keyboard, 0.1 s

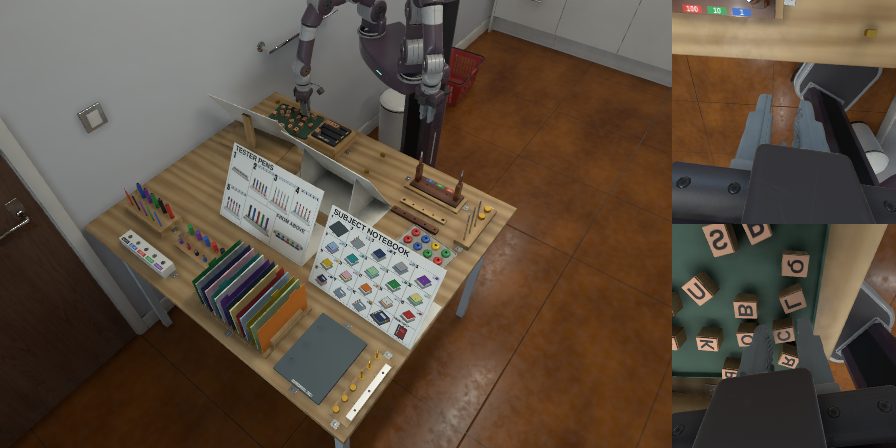R -180 1377 1822, 0 100 0, 30 0 95, 25. L 306 1151 1466, 1 100 0, -70 1 72, 23. Base. Camera 1420, -2 77 64, 100 3 0

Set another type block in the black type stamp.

R> f4
